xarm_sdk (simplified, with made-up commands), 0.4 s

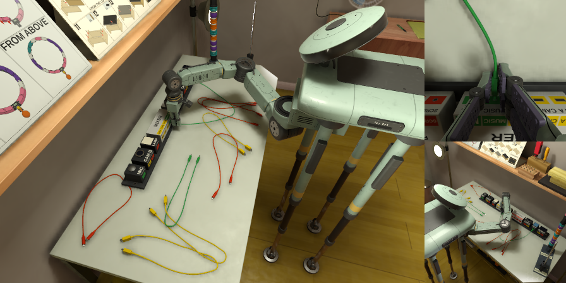R 743 -13 55, 1 1 -100, -9 100 0, 10. Base. Camera 262 877 984, 21 -64 -73, -95 -31 -1
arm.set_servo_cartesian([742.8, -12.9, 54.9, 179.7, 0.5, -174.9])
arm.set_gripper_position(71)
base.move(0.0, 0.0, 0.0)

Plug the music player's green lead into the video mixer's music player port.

arm.set_servo_cartesian([752.7, -12.1, 56.0, 179.7, 0.6, -175.0])
arm.set_gripper_position(2)
base.move(0.2, 0.0, 0.0)
